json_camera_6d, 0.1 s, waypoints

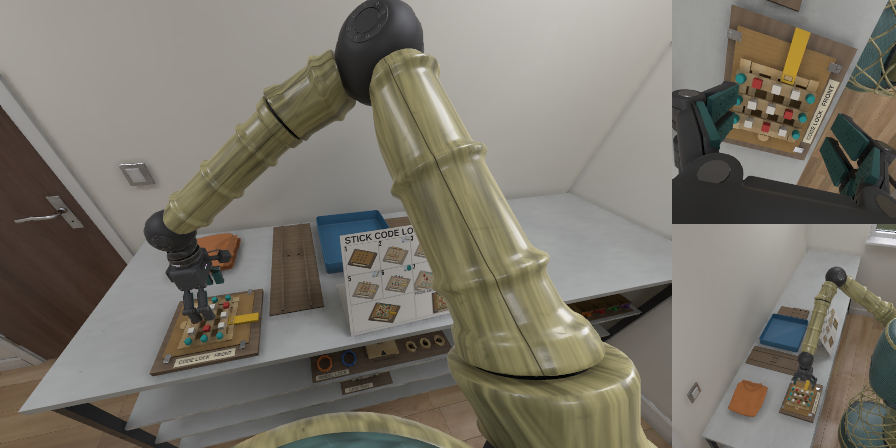R -335 198 592, -1 80 60, 19 59 -79, 100. Base. Camera 1500, 0 -80 -60
{"arm": {"position": [-0.335, 0.198, 0.592], "rotation": [0.982, -0.107, 0.157, 0.190, 0.586, -0.788], "gripper": 0.100}, "base": [0.000, 0.000, 0.000]}

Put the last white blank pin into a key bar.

{"arm": {"position": [-0.347, 0.178, 0.603], "rotation": [0.982, -0.109, 0.151, 0.186, 0.588, -0.787], "gripper": 0.100}, "base": [0.000, 0.000, -0.001]}
